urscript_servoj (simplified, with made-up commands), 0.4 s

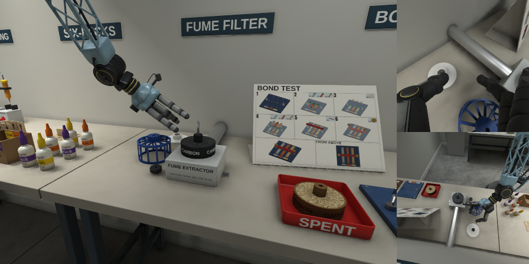R joints 0 58 25 96 44 -31 39, 924 227 132, 74 5 -67, 9 -100 2, 60, tips 0 -43 175, 30 122 159, 0 41 178, -30 125 157. Torso joints 590. Camera 720 -564 334, 36 88 -31, 93 -38 0
servoj([0.0026, 1.0164, 0.4376, 1.6794, 0.7754, -0.5378, 0.6724])
rq_move(155)
set_thumb([0.000, -0.043, 0.175])
set_index([0.030, 0.122, 0.159])
set_middle([0.000, 0.041, 0.178])
set_ring([-0.030, 0.125, 0.157])
set_torso([0.590])

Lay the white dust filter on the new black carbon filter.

servoj([-0.1120, 1.1430, 0.4070, 1.5013, 0.8419, -0.5109, 0.6035])
rq_move(153)
set_thumb([0.000, -0.043, 0.176])
set_index([0.030, 0.125, 0.157])
set_ring([-0.030, 0.124, 0.157])
